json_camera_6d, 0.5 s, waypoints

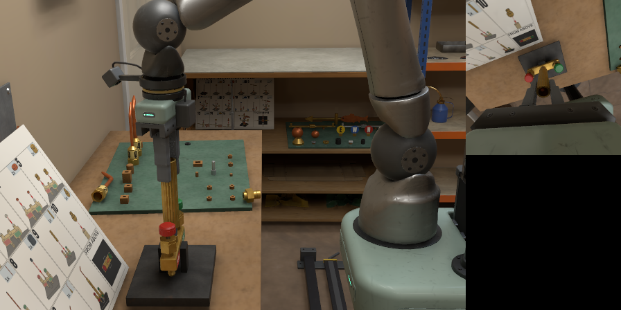R -101 24 958, 2 94 34, 29 -33 90, 24. Base. Camera 549, -2 -94 -35
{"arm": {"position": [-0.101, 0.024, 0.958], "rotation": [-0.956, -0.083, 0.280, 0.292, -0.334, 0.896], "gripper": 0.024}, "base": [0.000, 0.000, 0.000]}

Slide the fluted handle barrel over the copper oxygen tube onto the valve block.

{"arm": {"position": [-0.101, 0.034, 0.962], "rotation": [-0.956, -0.083, 0.280, 0.292, -0.333, 0.897], "gripper": 0.000}, "base": [0.000, 0.000, 0.000]}
